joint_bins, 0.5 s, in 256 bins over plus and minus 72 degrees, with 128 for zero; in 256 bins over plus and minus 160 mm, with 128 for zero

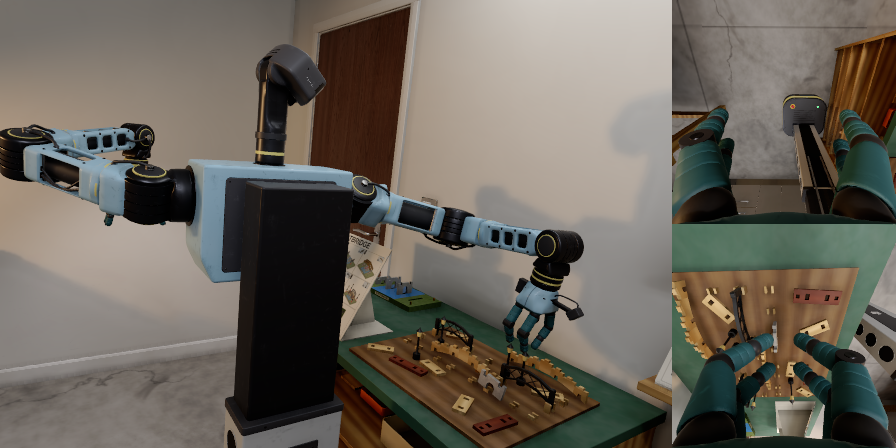R joints 132 109 43 86 101 106 -101, -284 -471 183, 18 1 -98, -4 100 0, 20, tips 18 -18 131, 19 18 131, -19 18 131, -19 -18 131. L joints 106 53 -92 106 -77 98 -36, 451 208 309, 0 0 -100, 0 -100 0, 112, tips 19 66 131, 19 -66 131, -19 -66 131, -19 66 131. Torso joints 803. Base. Camera -859 375 567, 84 -51 -18, -50 -86 9

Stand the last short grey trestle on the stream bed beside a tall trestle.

127 129 128 128 129 129 128 45 128 128 128 128 128 128 128 128 128 128 128 128 128 129 128 129 128 128 128 255 128 128 128 128 128 128 128 128 128 128 128 128 128 176 109 128
